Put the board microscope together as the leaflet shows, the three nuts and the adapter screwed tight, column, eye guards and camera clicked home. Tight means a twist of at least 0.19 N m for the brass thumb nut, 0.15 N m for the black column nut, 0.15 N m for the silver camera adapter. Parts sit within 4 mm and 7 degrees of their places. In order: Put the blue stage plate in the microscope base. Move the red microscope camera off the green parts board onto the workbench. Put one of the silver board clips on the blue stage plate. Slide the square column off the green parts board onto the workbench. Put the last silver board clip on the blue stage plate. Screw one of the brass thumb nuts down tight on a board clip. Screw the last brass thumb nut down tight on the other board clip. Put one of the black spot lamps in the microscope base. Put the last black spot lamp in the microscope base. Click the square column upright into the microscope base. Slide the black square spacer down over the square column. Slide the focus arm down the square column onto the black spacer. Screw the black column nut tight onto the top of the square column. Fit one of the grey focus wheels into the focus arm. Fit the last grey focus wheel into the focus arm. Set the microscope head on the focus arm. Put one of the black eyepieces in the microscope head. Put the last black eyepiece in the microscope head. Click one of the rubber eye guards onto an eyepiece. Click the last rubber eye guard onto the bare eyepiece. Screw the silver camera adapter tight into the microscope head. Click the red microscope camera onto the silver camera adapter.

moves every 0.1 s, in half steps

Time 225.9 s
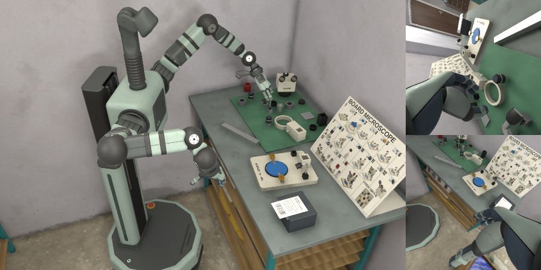C539 R493742476455588515583534544080t513490603i518589604m503590605r489590602e428683452 L567769643541590514470499595033t512484604i520438605m506438605r492466556e497678646

L488512575500496500500
L492514547
L495510523
hold
hold
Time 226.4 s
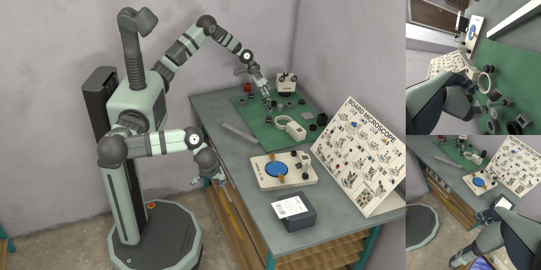C539 R493742476455588515583535544080t513490603i518589604m503590605r489590602e428683452 L566772652540590514469499595033t512484604i520438605m506438605r492466556e496682653

hold
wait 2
L499498498
L499498496
hold
hold
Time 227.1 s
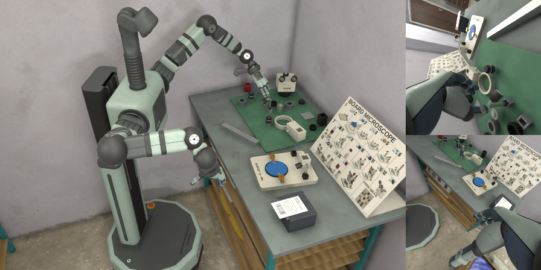C539 R493742476455588515583535544080t513490603i518589604m503590605r489590602e428683452 L566772652541590514469499595033t512484604i520438605m506438605r492466556e496682652

hold
L496512501499500498500
L496528501
L496540501499500498500
L496544501499500496500
